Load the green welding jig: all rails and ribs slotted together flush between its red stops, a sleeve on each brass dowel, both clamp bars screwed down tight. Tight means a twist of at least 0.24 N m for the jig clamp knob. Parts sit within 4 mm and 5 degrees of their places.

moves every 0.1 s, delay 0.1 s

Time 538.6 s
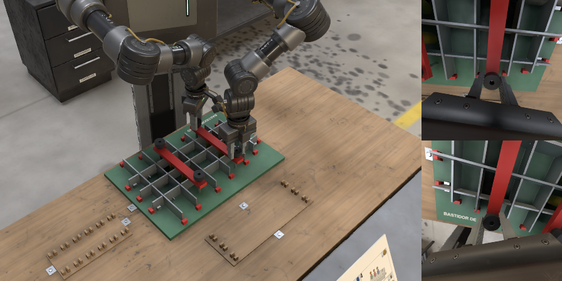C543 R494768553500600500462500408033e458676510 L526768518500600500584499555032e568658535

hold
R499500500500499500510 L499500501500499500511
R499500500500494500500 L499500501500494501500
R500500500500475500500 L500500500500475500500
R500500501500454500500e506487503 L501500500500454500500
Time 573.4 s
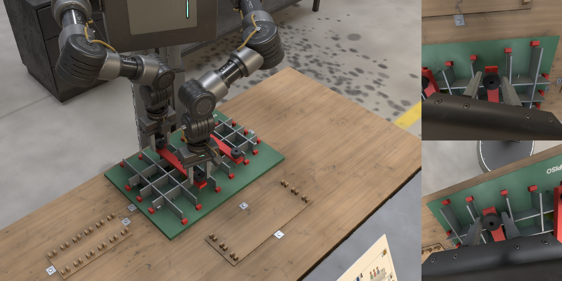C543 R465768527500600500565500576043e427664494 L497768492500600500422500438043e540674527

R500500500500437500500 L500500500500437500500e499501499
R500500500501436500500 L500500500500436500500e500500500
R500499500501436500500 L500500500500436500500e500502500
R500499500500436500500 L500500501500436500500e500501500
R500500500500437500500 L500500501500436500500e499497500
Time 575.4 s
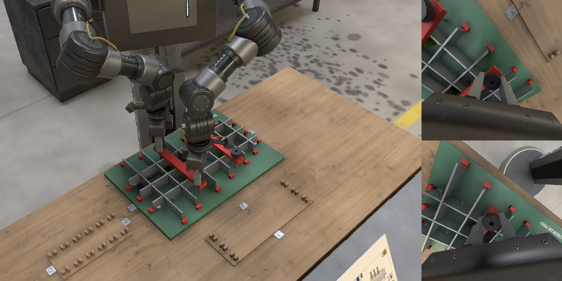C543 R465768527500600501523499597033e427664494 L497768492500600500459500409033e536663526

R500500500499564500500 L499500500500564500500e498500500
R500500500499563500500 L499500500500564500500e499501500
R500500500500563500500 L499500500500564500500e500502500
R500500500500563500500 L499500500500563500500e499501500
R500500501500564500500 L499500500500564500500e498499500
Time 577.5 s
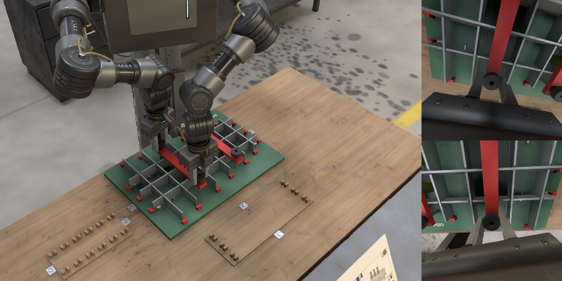C543 R465768527500600500440500420033e422674493 L497768492500600500574500567033e533661526

R500500500500475500500 L499500501500474500500
R500500501500454500500 L500500500500453500500
R500500501500440500500 L500500499500440501500
R500500500500437501500e504491500 L501500500500438500500
R500500500500437501500 L501500500500437500500
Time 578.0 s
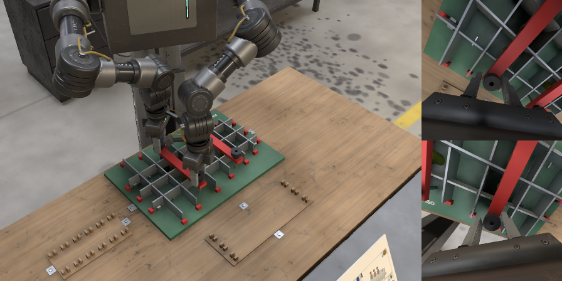C543 R465768527500600500501500400043e423672493 L497768492500600500518500598043e537667526

R501499500500437500500 L499500500500437500500
R500500501500437500500 L500500500500436500500
R500500500500436500500e503493500 L500500500500436500500
R500500500500436500500 L500500500500436500500e503508501
R500499500500437500500 L500500500500437500500
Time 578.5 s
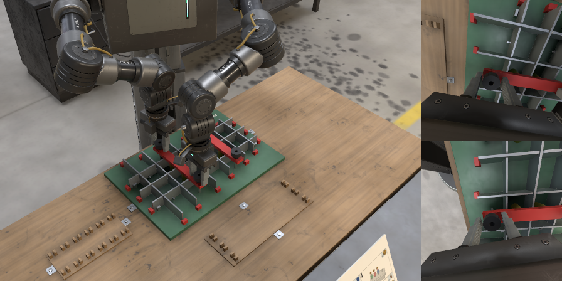C543 R465769527500600500589500455043e425669493 L497768492500600500421500561043e540674527

R500500500500436500500 L500499500500436500500e499500499
R500500500500436500500 L500501501500436500500e500498500
R500500500500436500500 L500500500500437500500e499498499
R500499500500437500500 L500500500500438500500e500501500
R500500500500437500500 L500499500500437500500e500501500
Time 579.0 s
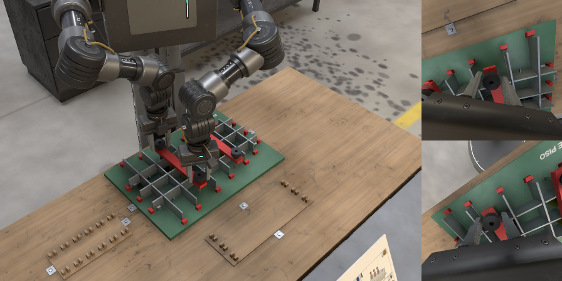C543 R465768527500600500580500560043e427666494 L497768492500600500410500457043e541675527

R500500500500436500500 L500499500500436500500e500501500
R500500501500436500500 L500500500500436500500e499498500
R500499500500436500500 L500500500501436500500e498497500
R500500500500437500500 L500500500500436500500e499499500
R499500500500437500500 L500500501500436500500e499501499
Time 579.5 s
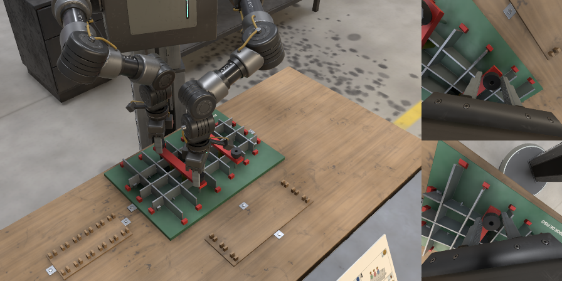C543 R465768527500600500483500599043e429663495 L497768492500600500497500400043e540674527

R500500500500436500500 L500500501500436500500e500501500
R500500500500437500500 L500499500500437500500e501502501
R500500500500436501500 L500500500500437500500e499498500
R500500501500440501460 L500500500500440500460
R500499500500462500460 L500500500500462500460
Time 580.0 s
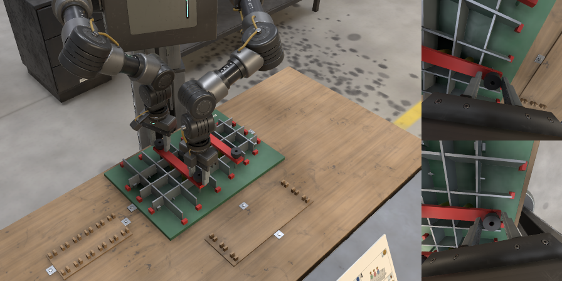C543 R465768527500600499405500530043e431659496 L497768492500600500588500452043e540675527

R500500500501489500460 L500500501500489501460
R500500500501522500461e499499500 L499500501500522501466
R500500500500546500500 L499500501500546500500e497486499
R500500500500560500500 L499500501500560500500
R500500500500563500500 L499500501500563500500
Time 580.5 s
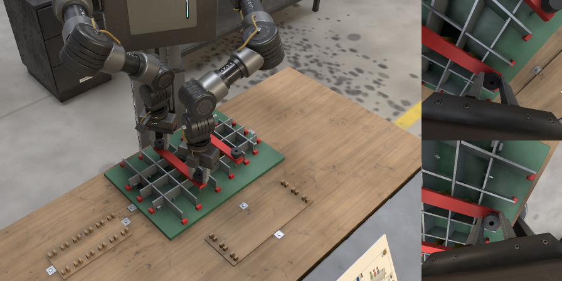C543 R465768527500600500411500546033e430660495 L497768492500600500578500438033e539672526

R500500500500564500500 L499500501500564500500
R500500500500564500500 L499500501500564500500e491481499
R500500500500564500500 L499500501500564500500
R500500500500564500500e498504499 L499500501500564500500e492487500
R500500500500563500500 L499500501500563499500e495496500
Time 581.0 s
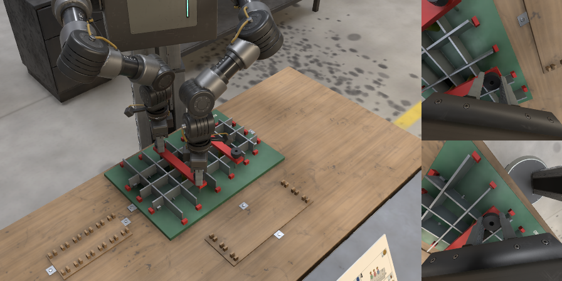C543 R465768527500600500502500600033e428664494 L497768492500600500479500402033e536664526

R500500500500563500500 L499500501500563499500e496499500
R500500501500563500500 L499500500500564500500e498500500
R500500501500563500500 L499500500500564500500e499501500
R500500501500564500500 L499500500500564500500e499501500
R500500501500564500500 L499500500500563500500e497499500
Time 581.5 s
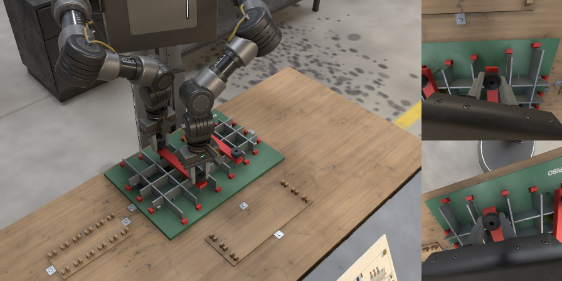C543 R465769527500600500590500544033e426666494 L497768492500600500403500474033e536664526

R500500501500564500500 L499500500500563500500e498500500
R500500501500563500500 L499500500500563500500e499502500
R500500501500564500500 L499500500500564500500e499502500
R501500501500563500500 L499500500500563500500e499502500
R501500501500563500500 L499500500500563500500e499501500
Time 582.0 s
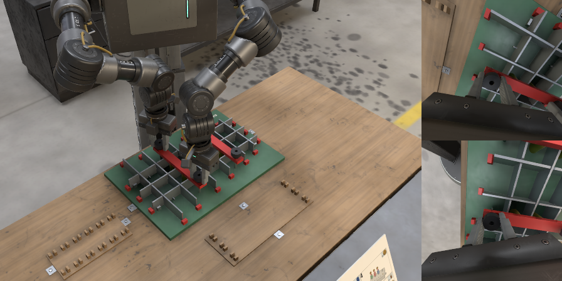C543 R465769527500600500580500440033e424670493 L497768492500600500433500574033e535664526

R501500501500564500500 L499500500499564500500e501501500
R501500501500564500500 L499500500499565500500e500500500
R501500501500564500500 L499500500500564500500
R501500501500563500500 L499500500500563500500e494490500
R501500500500560500500 L499500501500559500500
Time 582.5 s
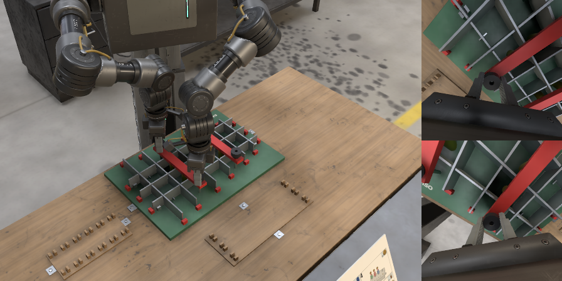C543 R465769527500600500483500401033e423673493 L497768492500600500536500593033e534662526

R501500500500540500500 L499500501500540500500
R501500500500516500500 L499500501500516500500
hold
hold
R501500500500498500510 L499500501500499500510
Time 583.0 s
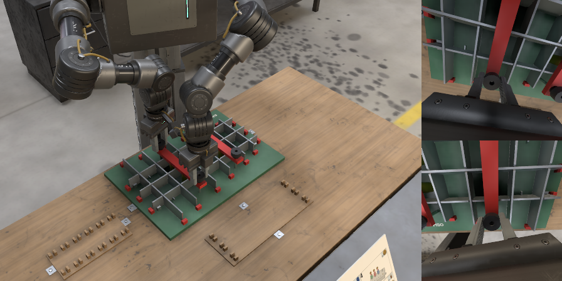C543 R465769527500600500440500420033e422674493 L497769492500600500574500567033e532660526

R501500500500494500500 L499500501500494500500
R501500500500475500500 L499500501500474500500
R500500500500453500500e503495501 L499500500500453500500
R500500501500440500500 L501500499499440500500
R500500500500437500500 L501500500499437500500
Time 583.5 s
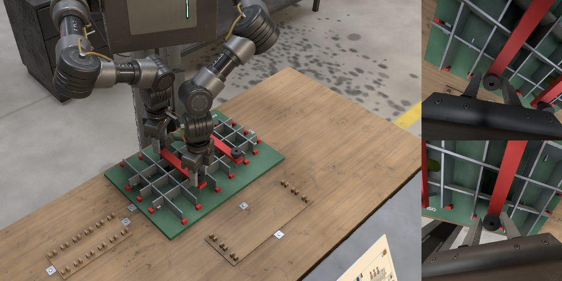C543 R465769527500600500490500400043e423673493 L497768492500600500529500596043e535664526

R500500500500437500500e502493500 L500500501500437500500
R500499500500436500500 L500500500500436500500
R500500500500437500500 L500500500500437500500
R499500500500436500500e504492500 L500500500500436500500
R500500500500436500500 L500500500500437500500
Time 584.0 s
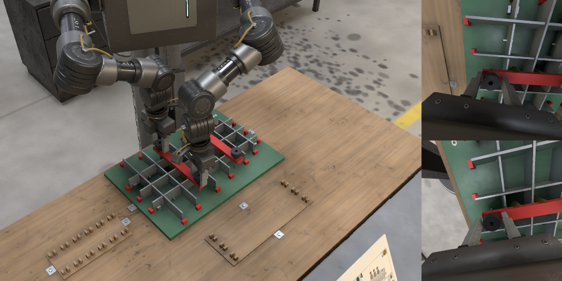C543 R465769527500600500584500446043e424670493 L497768492500600500428500569043e540672526

R500500500500436500500 L500500500500437500500e503510501
R500499501500436500500 L500500500500436500500e499500500
R500500500500437500500 L500500500500437500500e498499499
R500500500500437500500 L499500501500436500500e500501500
R500500500500437500500 L500500500500437500500e500500500
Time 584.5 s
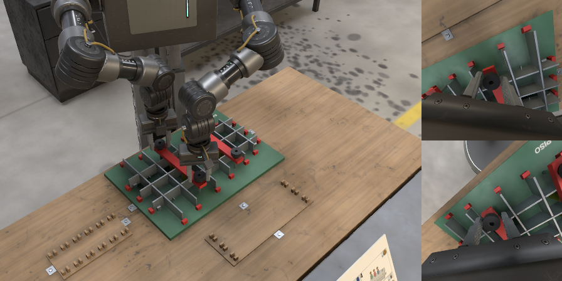C543 R465769527500600500586500551043e426666494 L497769492500600500406500467043e540675527

R500499500500437500500 L501500500500437500500e501501500
R500500500500436500500 L500499500500437500500e500499500
R500500501500437500500 L500500501500437500500e499501499
R500499500500437500500 L500499500500437500500e500500500
R499500500500437500500 L500500500500436500500e499498500
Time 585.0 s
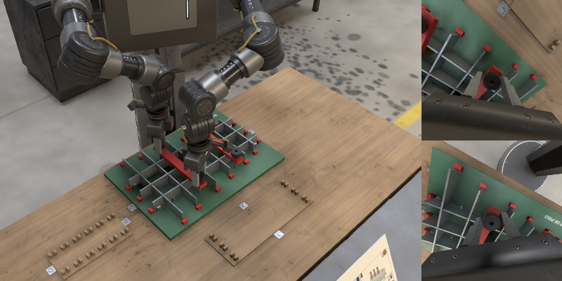C543 R465769527500600500493500600043e429663495 L497768492500600500487500401043e540675527

R500500500501437500500 L500500500500437500500e499498500
R500500500501436500500 L500500500500436500500e500501500
R500500500500437500500 L500500500500437500500e500503500
R500500501500436500500 L500500500500436500500e500502500
R500499500500440500460 L500499500500440500460e500497501
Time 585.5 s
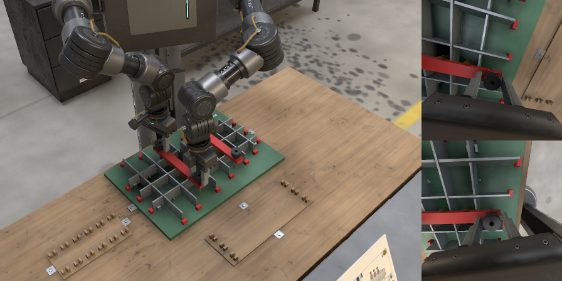C543 R465769527500600500408500540043e431660495 L497769492500600500582500443043e540675527

R500500500500461500460 L500500501500461501460
R500500500500489500461 L500500500500489500460
R500500500500523500500 L499501500500523500465
R500500500500547500500 L499501500500547500500e495488498
R500500500500560500500 L499501500500560500500
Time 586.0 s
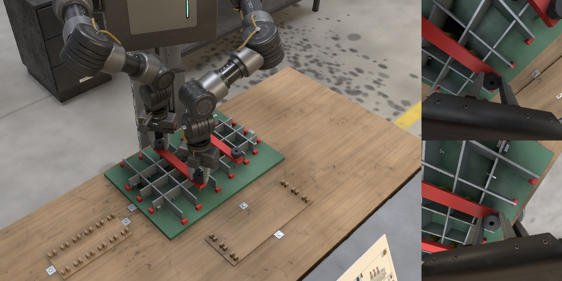C543 R465769527500600500407500537033e430660495 L497768492500600500585500447033e540673526

R500500500500564500500e496506498 L499501500500564500500e493482499
R500500500500564500500 L499501500500565500500
R500500500500564500500 L499501501500565500500
R500500500500564500500e497507499 L499501501500565500500
R500500500500564500500 L499501501500564500500e494493500
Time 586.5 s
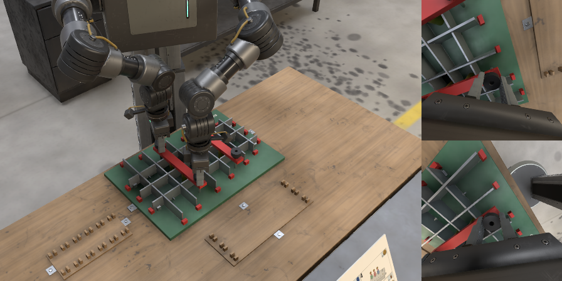C543 R465769527500600500491500600033e428663494 L497768492500600500489500401033e536664526

R500500500500563500500 L499501501500563500500e496497500
R500500500500563500500 L499501501500563500500e498500500
R500500501500565500500 L499501501500565500500e498500500
R500500501500564500500 L499501501500564500500e499502500
R500500501500564500500 L499501501500563500500e498502500
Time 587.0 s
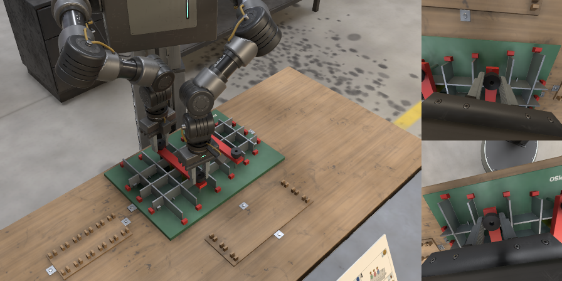C543 R465769527500600500586500552033e426667494 L497769492500600500406500466033e535663526

R500500501500563500500 L499501501499563500500e501502500
R500500501500564500500 L499501501499564500500e502503500
R500500501500564500500 L499501501500564500500e499501500
R500500501500564500500 L499501501500564500500e498500500
R500500501500561500500 L499501501500561500500e499501500
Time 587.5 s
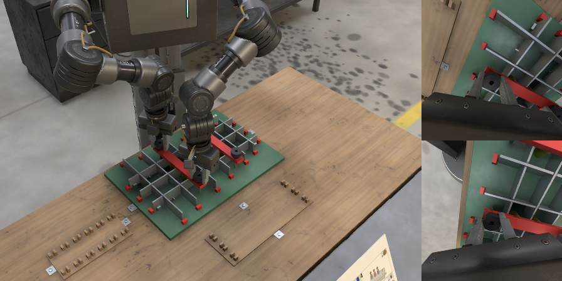C543 R465769527500600500585500447033e424670493 L497769492500600500427500568033e535663526

R501500501500550500500 L499501501500551500500
R501500501500537500500 L499501501500537500500e499502500
R501500501500531500500 L499501501500531500500e500503500
R501500501500530500500 L499501501500529500500
R501500501500530500500 L499501501500530500500e502502499
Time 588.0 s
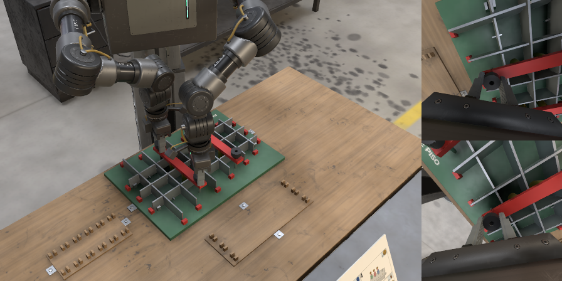C543 R465769527500600500532500405033e423672493 L497769492500600500487500599033e535663526

R500500500500528500500 L499501501500528500500
R499500500500519500500 L499501501500519500500
hold
hold
hold
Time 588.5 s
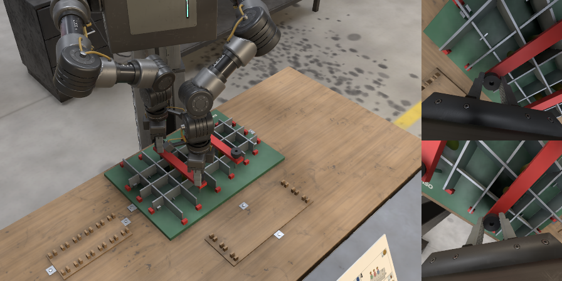C543 R465769527500600500507500400032e423673493 L497769492500600500513500599032e535663526

R499500500500512500500 L500500500500511500500e501502500
R499500500500521500500 L500500500500520500500e503505500
R499500500500518500500 L500500500500517500500
hold
R500500501
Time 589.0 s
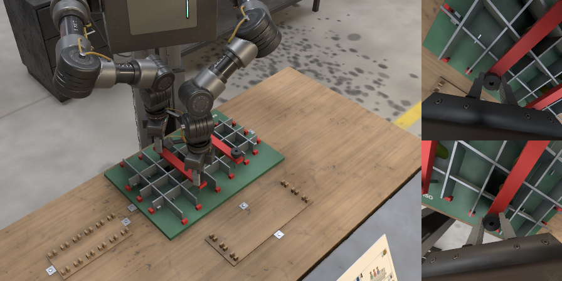C543 R465769527500600500489500401032e423673493 L497769492500600500531500595032e535664526

hold
hold
R500500501500505500500 L500500500500512500500
R500500501500507500500 L500500500500523500500
L500500500500530500500
R500500500500504500500 L500500500500529500500
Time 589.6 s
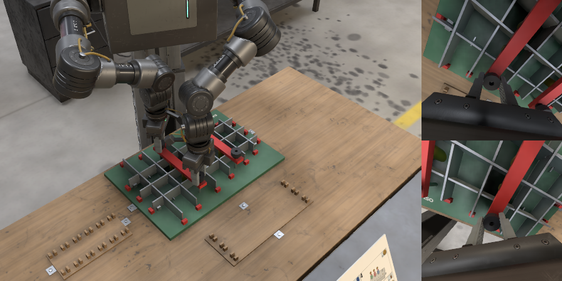C543 R465769527500600500484500401032e423674493 L497769492500600500553500585032e534663526

L500500500500520500500
R500500501500503500518 L499500500500509500518
L500500500
hold
R500500500
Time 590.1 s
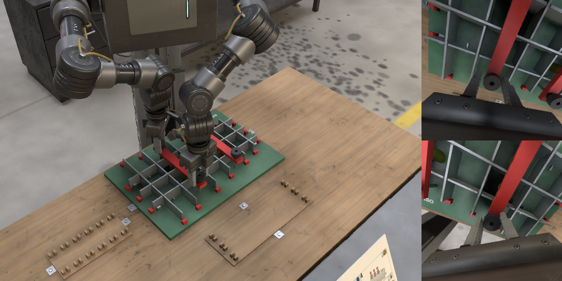C543 R465769527500600500482500402050e423674493 L497769492500600500566500575050e533661526

R500498500 L500498500
R500491500 L500491500
R499481500 L500481501
R497465499e497464499 L504465501e503488501
R493451498e494443501 L508451503e515463507
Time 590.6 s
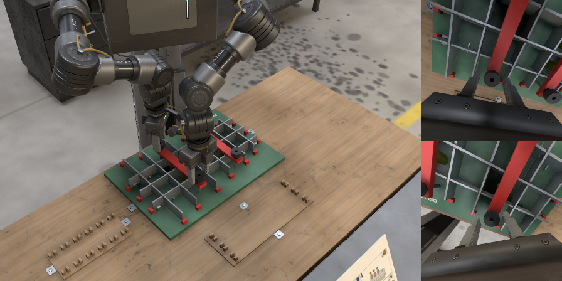C543 R465762527500600500481500402050e422667493 L497762492500600500567499575050e535657526

R484445496e483437503 L517445506
R476447494e468446503 L525447509
R472452493e461456504 L527453508500500500500
R474457492e462462506 L525457506
R478466494e468470507 L521466505
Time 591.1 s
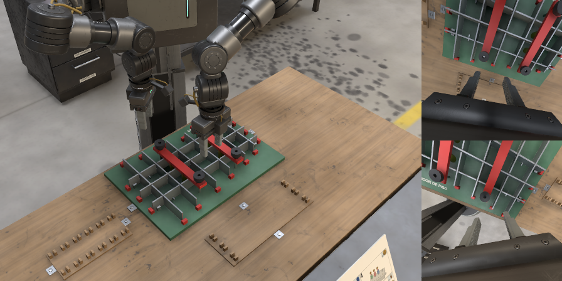C543 R454736524501600499481499402050e408641494 L508737495500600499567501575050e548636533

R482472495e473476508 L518472505
R489481497 L512481504
R494488498 L507488502
R497495499 L503495501
hold
